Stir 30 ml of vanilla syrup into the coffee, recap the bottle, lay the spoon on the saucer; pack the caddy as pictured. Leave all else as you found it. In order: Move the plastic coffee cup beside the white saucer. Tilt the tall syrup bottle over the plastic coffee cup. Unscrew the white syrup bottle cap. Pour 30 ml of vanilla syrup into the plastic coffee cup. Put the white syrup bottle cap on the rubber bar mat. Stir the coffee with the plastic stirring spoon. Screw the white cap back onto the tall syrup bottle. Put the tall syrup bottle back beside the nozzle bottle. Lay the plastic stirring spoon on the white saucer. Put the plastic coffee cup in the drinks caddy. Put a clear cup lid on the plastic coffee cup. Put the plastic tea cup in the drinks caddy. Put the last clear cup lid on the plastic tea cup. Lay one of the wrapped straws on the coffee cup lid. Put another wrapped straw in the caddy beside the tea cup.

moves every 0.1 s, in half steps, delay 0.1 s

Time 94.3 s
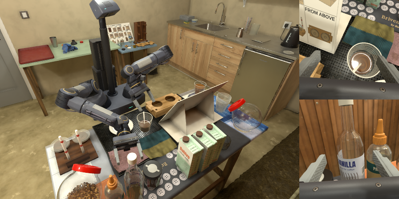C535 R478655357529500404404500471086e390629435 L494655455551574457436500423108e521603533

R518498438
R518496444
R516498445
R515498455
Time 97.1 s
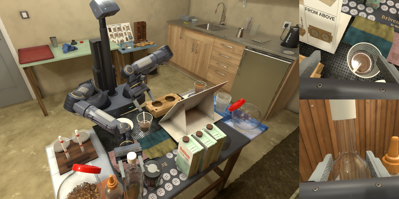C535 R482649341529500404404500471064e398633434 L494655455551574457436500423108e521603533

hold
hold
hold
hold
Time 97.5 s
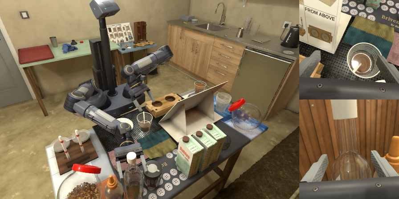C535 R483649340529500404404500471082e398633434 L494655455551574457436500423108e521603533

hold
R498504501
R499518498
R503528495
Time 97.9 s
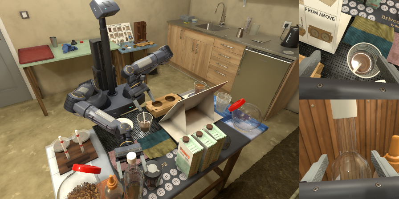C535 R483651340529500404404500471082e399634434 L494655455551574457436500423108e521603533

R503530495
R501520497
hold
R501500502
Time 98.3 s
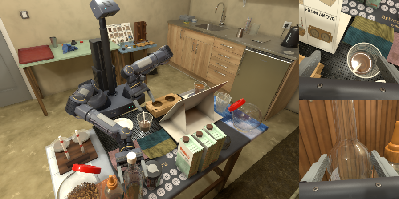C535 R483656339529500404404500471082e400637433 L494655455551574457436500423108e521603533

R499498503500500500460
R499498503500500500460
R499496503500500500460
R501498502500500500460
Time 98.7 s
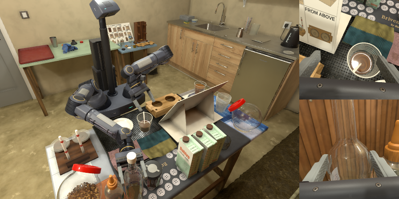C535 R483656339529500404404500471074e400637433 L494655455551574457436500423108e521603533

R501498504500500500490
R501498504500500500490
R501498504500500500490
hold
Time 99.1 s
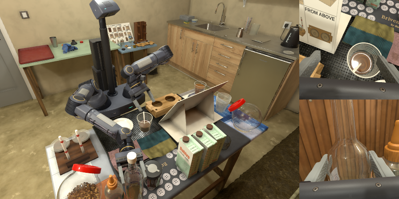C535 R483656339529500404404500471074e400637433 L494655455551574457436500423108e521603533

hold
hold
hold
hold
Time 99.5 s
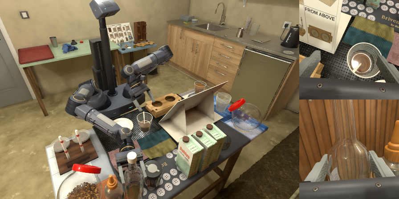C535 R483656339529500404404500471074e400637433 L494655455551574457436500423108e521603533

R500486506
R499474511
R495462512
R495464510
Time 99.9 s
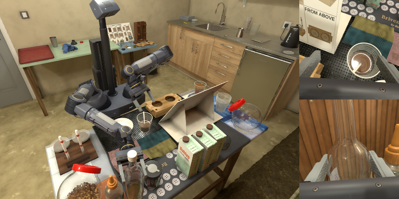C535 R483652341529501404404500471074e399635434 L494655455551574457436500423108e521603533

R495476506
hold
hold
hold
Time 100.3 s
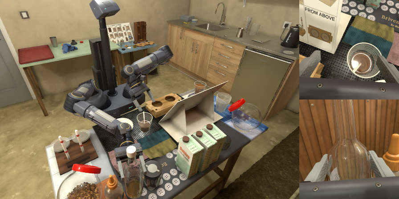C535 R483650341529501404404500471074e398633434 L494655455551574457436500423108e521603533

hold
R499494503
hold
hold
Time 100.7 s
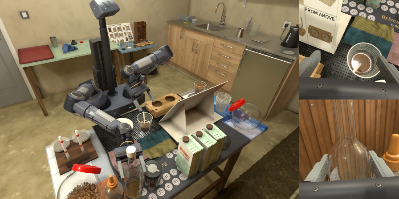C535 R482650341529500404404500471074e398633434 L494655455551574457436500423108e521603533

hold
R491492524 L498494501501508497500
R481488546 L496490499502516493497
R470482566 L494486500505526488500
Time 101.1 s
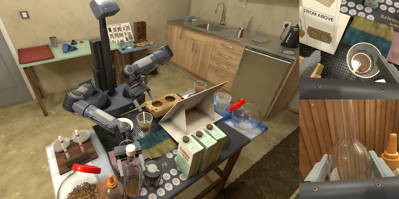C535 R481649345529501404404500471074e395630435 L494654454551573455432502427108e522603533

R466482580498498501500 L491482497506534486500
R464482591495494504500 L488478495509546481497
R463482596490488507500 L487474493509554476500
R471486589484480516500 L485470492511560474497e520502529
